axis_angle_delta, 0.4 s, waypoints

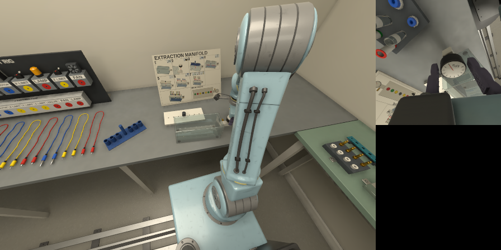R 400 -171 106, 0 0 -100, -88 47 0, 52. Base. Head -15 52. Camera 13 165 608, 60 -16 -79, -26 -97 0

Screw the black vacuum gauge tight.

position: 0.2 2.0 -0.1; rotation: 0.00 0.00 1.00 49.7
base: 0.0 0.0 0.0
